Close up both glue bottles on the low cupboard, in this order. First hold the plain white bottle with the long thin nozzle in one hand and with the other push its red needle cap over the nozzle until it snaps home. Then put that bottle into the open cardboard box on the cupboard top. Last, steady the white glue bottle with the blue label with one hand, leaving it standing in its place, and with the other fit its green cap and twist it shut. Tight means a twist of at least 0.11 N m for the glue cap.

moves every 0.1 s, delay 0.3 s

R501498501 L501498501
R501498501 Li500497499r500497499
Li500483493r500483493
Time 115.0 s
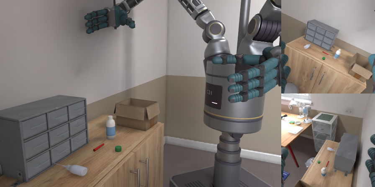C513 R461472549495534406400497505202t500381732i537616735m500616735r463616735e557385662 L578524438403519513507469595202t500620732i537383734m500383734r463383734e671397446

Li500472487r500472487
Li500462478r500462478
Li500473482r500473482
Li500481485r500481485
Li500490491r500490491
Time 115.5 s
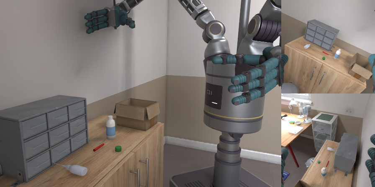C513 R461471548495534406400497505202t500381732i537616735m500616735r463616735e557385662 L578524438403519513507469595202t500620732i537362726m500383734r463362726e671397446

Li500494495r500494495
Lt500499500m500501500
R505502497 Lt500494500m500506500
R511507490 Lt500488500m500512500
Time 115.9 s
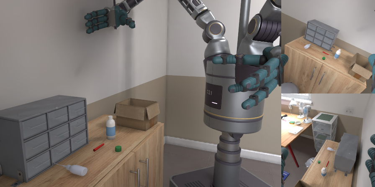C513 R461471548495534406400497505202t500381732i537616735m500616735r463616735e557385662 L578524438403519513506469595202t500620732i537337708m500383734r463337708e671397446

R515511484 Lt500489500m500512500
R516512483 Lt500490500m500511500
R512508488 Lt500493500m500511500
R506503496 Lt500494500m500511500
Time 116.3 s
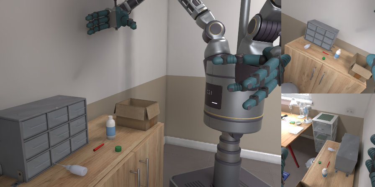C513 R464474545495534406400497504202t500381732i537616735m500616735r463616735e557385662 L578524438403519513506469595190t500611732i537336707m500392735r463336707e671397446

Lt500494499m500511499
Lt500493499m500511500
R501498502 Lt500492499m500512500
Lt500492500m500513500
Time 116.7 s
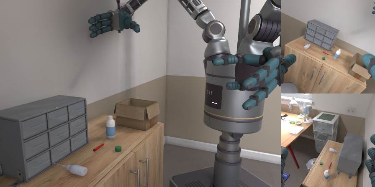C513 R468477540494534406400497505202t500381732i537616735m500616735r463616735e556385661 L578524438403519513507469595168t500602733i537336707m500406735r463336707e671397446

Lt500491500m500512500
R502497502 L501497502t500491500m500512500
R502496503 L501497503t500491500m500512500
Lt500491500m500512500
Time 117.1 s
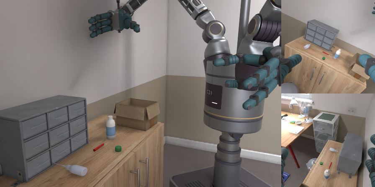C513 R468477541495534406400497505202t500381732i537616735m500616735r463616735e556385661 L578524438403519513506469595145t500594732i537336707m500421734r463336707e671397446

Lt500490500m500512500
R500499501 L501498501t500489500m500512500
Lt500489500m500512500
Lt500490500m500512498
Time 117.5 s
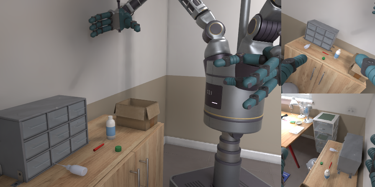C513 R468476541495534406400497505202t500381732i537616735m500616735r463616735e557384661 L578524438403519513506469595121t500584732i537336707m500435734r463336707e671397447

Lt500490500m500512491
Lt500489500m500511485
Ri500503499r500503499 Lt500488500m500512479
Ri500514494r500514494 Lt500488500m500504490
